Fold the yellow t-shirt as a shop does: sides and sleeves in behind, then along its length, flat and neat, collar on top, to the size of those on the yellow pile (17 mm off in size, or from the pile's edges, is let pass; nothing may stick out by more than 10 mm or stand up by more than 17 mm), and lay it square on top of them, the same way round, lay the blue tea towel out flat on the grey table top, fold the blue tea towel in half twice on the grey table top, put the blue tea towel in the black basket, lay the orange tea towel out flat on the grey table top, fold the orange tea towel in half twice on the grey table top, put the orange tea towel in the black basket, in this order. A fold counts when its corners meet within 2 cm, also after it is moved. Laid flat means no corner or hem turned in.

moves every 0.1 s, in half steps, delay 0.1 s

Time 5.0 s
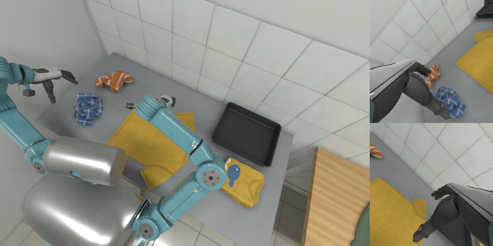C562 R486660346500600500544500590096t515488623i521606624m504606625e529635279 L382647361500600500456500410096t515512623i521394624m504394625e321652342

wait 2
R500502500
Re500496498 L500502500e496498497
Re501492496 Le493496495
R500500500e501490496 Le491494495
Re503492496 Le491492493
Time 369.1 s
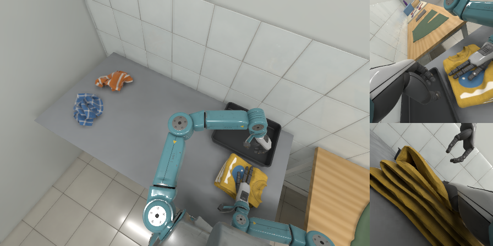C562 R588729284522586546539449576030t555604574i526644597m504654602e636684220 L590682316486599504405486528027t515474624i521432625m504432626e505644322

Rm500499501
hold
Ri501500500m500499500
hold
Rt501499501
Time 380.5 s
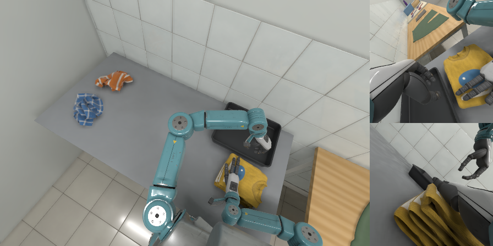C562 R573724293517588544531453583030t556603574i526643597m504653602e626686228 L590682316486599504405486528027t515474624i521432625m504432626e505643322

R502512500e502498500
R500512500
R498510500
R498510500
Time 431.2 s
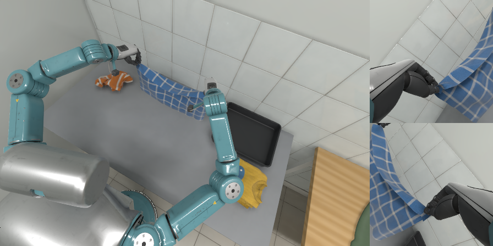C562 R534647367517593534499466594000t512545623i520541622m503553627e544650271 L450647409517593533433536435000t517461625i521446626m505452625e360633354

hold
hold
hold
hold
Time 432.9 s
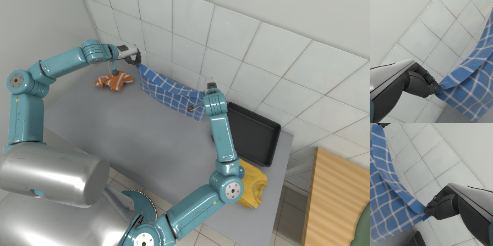C562 R534647367517593534499466594000t512545623i520541622m503553627e544650271 L450647409517593533433536435000t517461625i521446626m505452625e360633354

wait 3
R502502502 L502502502
R503504505 L501504504
R505510507 L503512508
R506516511 L504518513
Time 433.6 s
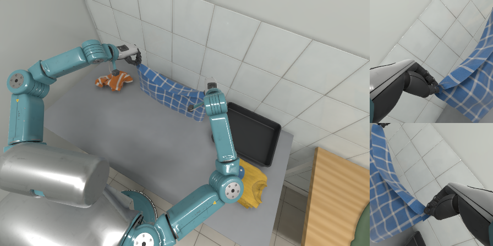C562 R535648368517593534499466594000t512545623i520541622m503553627e544650271 L450648410517593533433536435000t517461625i521446626m505452625e360633354

R508524513 L504524515
R508532511 L502530512
R504538503498500502500e505514493 L499538504
R497542492e511516483 L495544493498500502500
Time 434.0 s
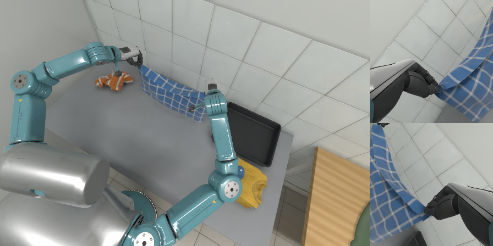C562 R536653370517593533499466594000t512545623i520541622m503553627e544653271 L451652412517593533433535435000t517461625i521446626m505452625e361635355

R491544478496500501500 L489544480495500503500
R488548470495500503500 L484548471493500503500
R485548467493500503500i497483489 L482548469493500503500e470510496
R484546469493500503500 L484546469493500503500
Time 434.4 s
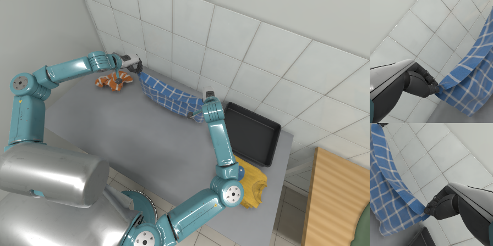C562 R535662366515594531500469595000t512545623i520541622m503553627e547657267 L449662409515594531433533434000t517461625i521446626m505452625e357639355

R484544469493500503500 L484542469493500503500
R485542467491500505500 L484544469492500503500
R485542467491500505500 L485542467491500505500
R485540467491500505500 L483540467491500505500
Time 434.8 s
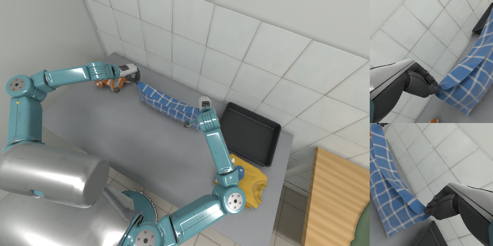C562 R532671360513595527500473596000t512545623i520541622m503553627e549662262 L446671403513595527432529432000t517461625i521446626m505452625e352642354

R485540465492500503500 L483538465493500505500
R483538465493500503500 L483538465493500503500
R483538465493500505500 L483538465492500503500
R483538465491500505500 L483540467491500505500
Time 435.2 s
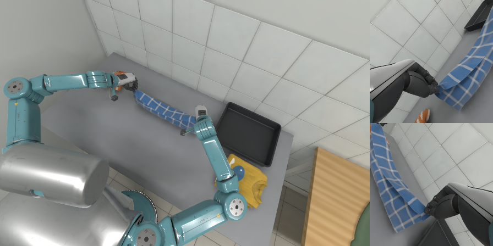C562 R528680352511597521501479598000t512545623i520541622m503553627e551665256 L442680394510597521431522431000t517461625i521446626m505452625e348645354

R483538465492500503500 L483540465491500505500e486508496
R483540465492500503500e507506477 L483540465492500503500e483506493
R483540467493500505500 L483538465493500503500
R483540467493500505500 L483540465493500505500
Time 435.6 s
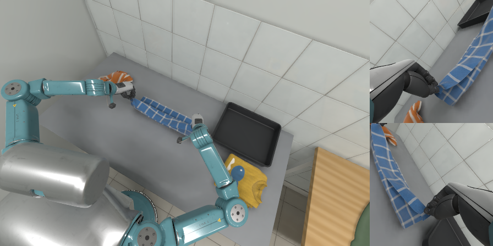C562 R524689344508598515502484599000t512545623i520541622m503553627e552668251 L438689387508599515431516429000t517461625i521446626m505452625e344647353

R483540465491500505500 L483540465491500505500
R483540465492500503500 L483540465492500503500
R483540465493500503500 L483540467493502503500
R483540465493500503500 L483540465493502503500
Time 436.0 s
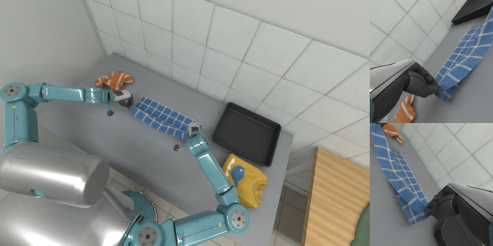C562 R520698337505599510502490599000t512545623i520541622m503552627e553670246 L434698379505599510431511429000t517461625i521446626m505451625e341650352

R483540465491500505500 L483540465491500505500
R483540465491500505500 L483540465491500505500
R483540465493500503500 L483540465493500503500
R483538465493500503500 L483538465493500503500e489508494
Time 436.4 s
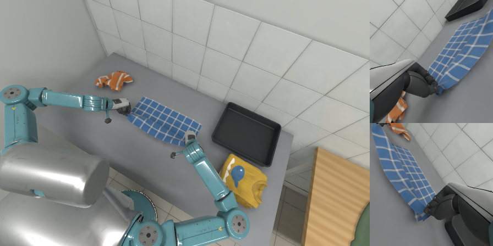C562 R516706329502600505503495600000t512545623i520541622m503552627e554673242 L430706372502600505430505429000t517461625i521446626m505451625e338653351

R483536467492500503500 L483536467493500503500
R484534469493500503500 L484534469493500503500
R488530474493500503500 L486532474493500503500
R489526476495500503500 L489526478495500503500
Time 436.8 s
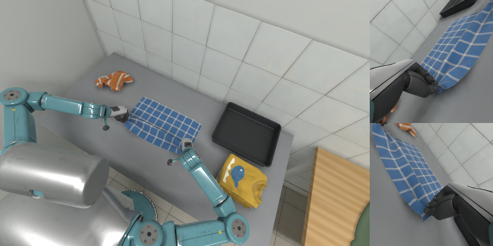C562 R513714322500600500503500600000t512545623i520541622m503552627e554675237 L426714364500600500430501429000t517461625i521446626m505451625e336656349

R490518482496500501500 L492518483495500503500
R494514487498500502500 L494514487
R495508493498500502500 L495508493
R497506495 L497504495
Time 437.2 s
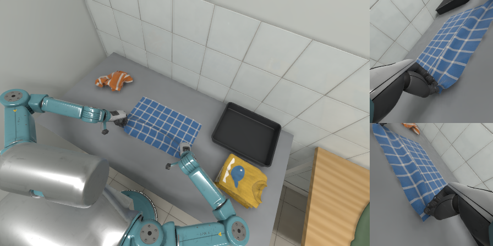C562 R511718318499600497503503600000t512545623i520541622m503552626e554676235 L425718360498600497430497429000t517461625i521446626m505451625e335657349

L500502498
hold
hold
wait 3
R502496500 L498496500
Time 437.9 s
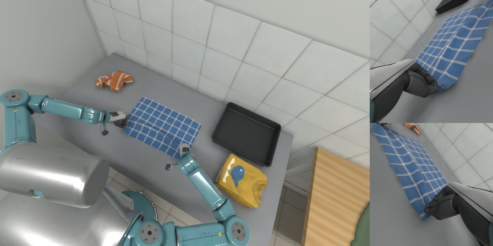C562 R510719317498600497503503600000t512545623i520541622m503552626e554676235 L424719360498600497430497429000t517461625i521446626m505451625e335658349

R504490501 L498492502
R506484501500498500500 L497484504498500500500
R506480501 L497480506
R506478501 L497478506
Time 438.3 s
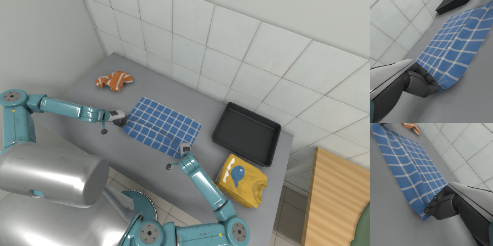C562 R511717317498600497502503600000t512545623i520541622m503552626e554675235 L424717360499600497430497429000t517461625i521446626m505451625e335657348

R504478499 L497478504
R504478499 L496478501
R504478499 L496478501
R502482500 L498482502
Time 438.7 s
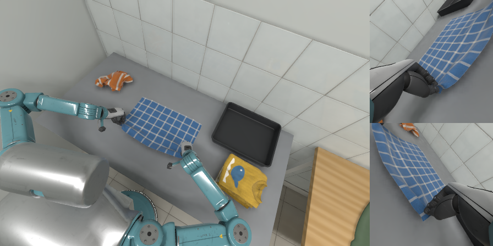C562 R512712317498600497502503600000t512545623i520541622m503552626e554673234 L423712361499600496430497429000t517461625i521446626m505451625e333655348

R500486500 L500486502
hold
L500498500
hold
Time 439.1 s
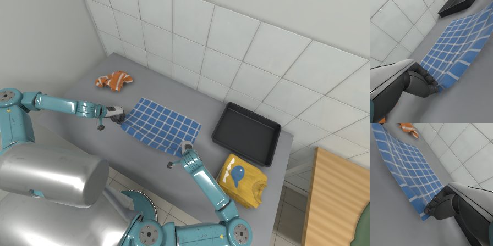C562 R512710317498600497502503600000t512545623i520541622m503552626e554672235 L423710361499600496430496429000t517461625i521446626m505451625e333654347

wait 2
R500504498 L498504498
R500510498502500500500 L498510498
R499516496 L497516495502500500500
R499522494 L495522495
R499526492502500498500 L495526493e498506500
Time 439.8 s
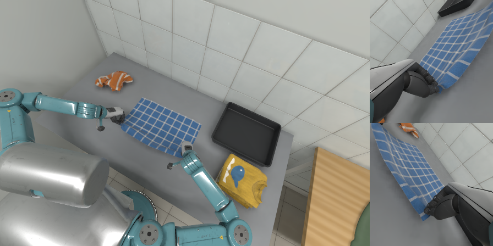C562 R512711317498600498502503600000t512545623i520541622m503552626e554673234 L423711361499600497430497429000t517461625i521446626m505451625e333655347

R497526492e502502488 L497526493502498498500e498506500
R497526493 L497526493
R497526493502500498500 L495526493502500500500
R497528493 L497526493502500500500
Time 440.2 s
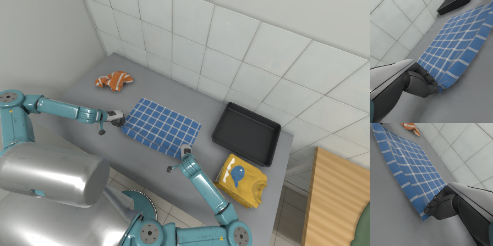C562 R512717315499600499502501600000t512545623i520541622m503552626e554674231 L422717359499600498431498428000t517461625i521446626m505451625e332657347

R497524493 L499526494502500498500
R499518496502500500500 L499520496
R498512498 L496512497
R498508498 L498506500
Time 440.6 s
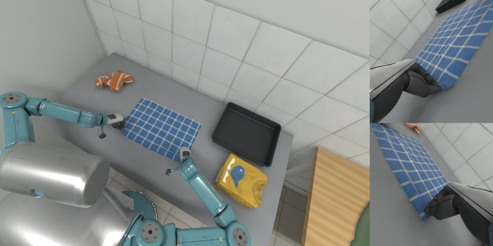C562 R511722314500600500502500600000t512545623i520541622m503552626e554675230 L421722358500600500430500428000t517461625i521446626m505451625e332660347

hold
hold
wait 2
R500500498t508532482i497484490m502484491 L498500498t504461479i498526486
R501500496t506520489i499494496m501491494 Lt502474487i499516491m500504496
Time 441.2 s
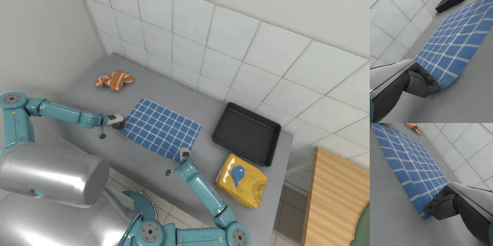C562 R511723314500600500502500600000t512545623i520541622m503552626e554676229 L421723358500600500430500428000t517461625i521446626m505451625e332660347

R501502494t504498499i501513503m501505498 L496500497t499496497i500499498m499491500
R501502496t504483501i501523503m501513499 L496500497t498511500i500488500m499483501
R501500496t504479502i502522503m502513499 L497500495t497514500i499487500m500484501
R499500496t505477504i501520504m501510500 L497500495t498514500i499488500m500488500
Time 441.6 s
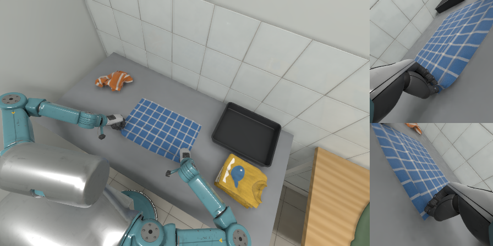C562 R511723313500600500502500600000t511546621i521546622m503559625e554675228 L420723357500600500431500428003t516461624i522443625m504443625e331660346

R499500496t502491501i500509501m500504500 L497500495t500506500i500496500m500496500
R501500496t500499500
R501500496m500499500 L496500497m500501500
R501500496 L496500497i500501500m500501500
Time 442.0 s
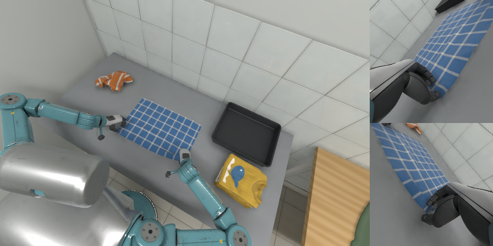C562 R511723312500600500502500600026t516526624i522566625m504568625e554675228 L420723357500600500430500428026t515473624i521433625m504432625e331660346

R501500496 L498500498
hold
hold
hold
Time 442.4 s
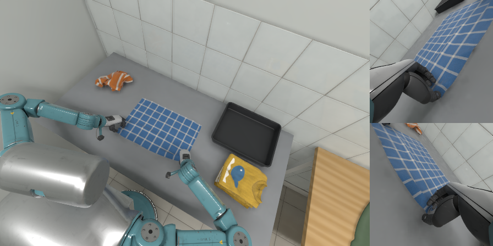C562 R511723311500600500502500600024t515527624i521566625m504567625e554675227 L419723356500600500430500428025t515473624i521434625m504433625e330660346

R500494500 L500494502
R500490502 L502486502
R500484502 L501476504
R502480502 L503472505
R502478502 L503470507
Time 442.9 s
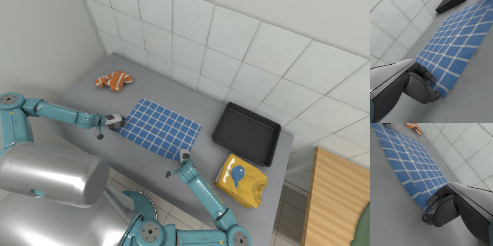C562 R511721311500600500502500600024t515527624i521566625m504567625e554674227 L419720357500600500431500428025t515473624i521434625m504433625e330659346

R501480504 L503472505
R501484504 L501476504
R502486502 L501482504
L500490502
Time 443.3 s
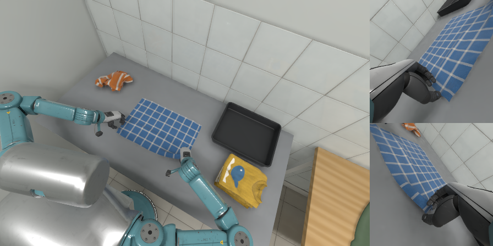C562 R511717312500600500502500600024t515527624i521566625m504567625e555673228 L420715358500600500430500428025t515473624i521434625m504433625e330657346

hold
hold
hold
R499508496
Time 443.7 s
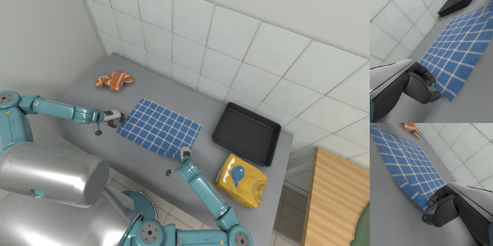C562 R511716312500600500502500600024t515527624i521566625m504567625e555673228 L420713358500600500430500428025t515473624i521434625m504433625e330656346

R499516494
R499520492
R499518492
R497512495
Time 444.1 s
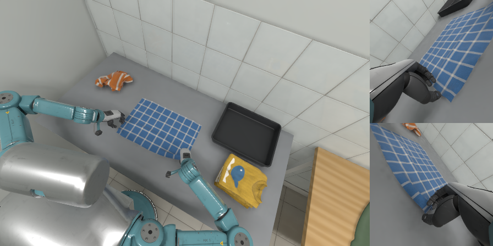C562 R511719311500600500502500600024t515527624i521566625m504567625e554673227 L420713358500600500430500428025t515473624i521434625m504433625e330656346

R498504498
R500500500
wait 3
Rm500513500
Rm500514501
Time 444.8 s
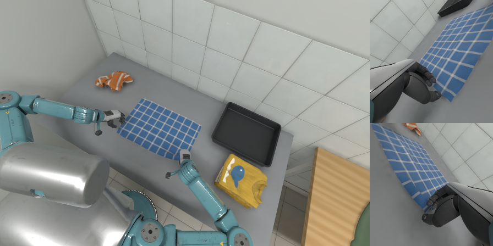C562 R511720310500600500502500600024t515527624i521566625m504567625e554674226 L420713358500600500430500428025t515473624i521434625m504433625e330656346

Rm500515501
Rm500515500
hold
hold
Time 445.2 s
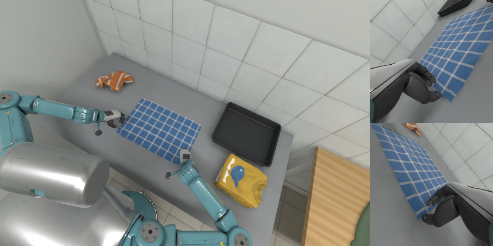C562 R511720310500600500502500600033t515527624i521566625m504584626e554674226 L420713358500600500430500428025t515473624i521434625m504433625e330656346

hold
hold
hold
R498498502t500501500i500499500m500494500 L500498502500502500500t500498500i500501500
R495494503500498500500m500489500 L499496506t500493499i500505499m500502499
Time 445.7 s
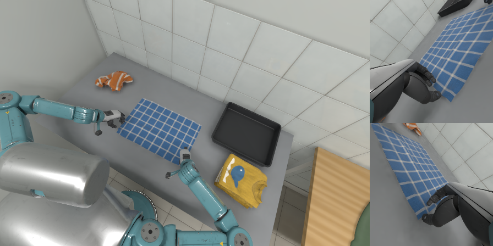C562 R511720310500600500502500600036t515527624i521566625m504591625e554674226 L420713358500600500430500428025t515473624i521434625m504433625e330656346

R489484506500494498500m500488500 L498490512500506500500t500498500i500501500m500501500
R484476512500488498500m500488500 L497484518500510500500t500493498i500505499m500503499
R473464516500484500500m500488500 L496476526500512500500t500503501i500498501m500500501e491482493
R467456519500480500500t500497500m500488500 L495472534500516500500
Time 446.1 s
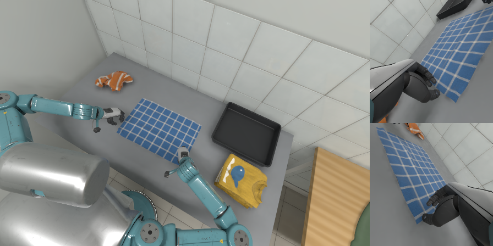C562 R508716312500600500496500600028t515528624i521566625m504576625e554674229 L420710361500600500427500432016t515468623i521438625m504435625e329655345

R458456522500476500500t500503499i500497499m500500499 L496472538500520500500t500504501
R454462526498472500500t501515496i499490497m500499498e496492556 L494476540500522500500i500499500
R448478527498470500500t500499500i500501500m500499500 L494484538500520498500
R444492526500470500500t500507498i499496499m500493499 L495494536502518498500
